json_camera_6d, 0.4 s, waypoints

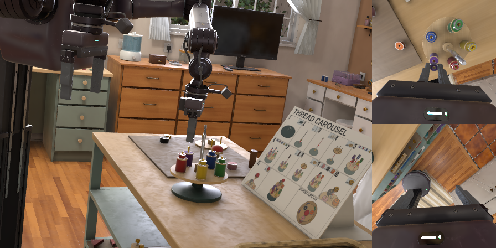R -216 -71 1119, -13 97 22, -33 17 -93, 110. L 13 38 1599, -13 97 22, -13 21 -97, 20. Base. Camera 542, 13 -97 -22
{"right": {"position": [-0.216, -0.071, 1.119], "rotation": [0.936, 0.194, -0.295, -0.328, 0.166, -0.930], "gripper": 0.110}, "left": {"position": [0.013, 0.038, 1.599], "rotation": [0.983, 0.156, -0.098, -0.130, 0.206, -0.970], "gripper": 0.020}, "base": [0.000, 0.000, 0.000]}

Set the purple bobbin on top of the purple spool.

{"right": {"position": [-0.217, -0.071, 1.120], "rotation": [0.936, 0.195, -0.295, -0.328, 0.168, -0.930], "gripper": 0.110}, "left": {"position": [0.012, 0.038, 1.598], "rotation": [0.983, 0.156, -0.099, -0.131, 0.205, -0.970], "gripper": 0.000}, "base": [0.000, 0.000, 0.000]}
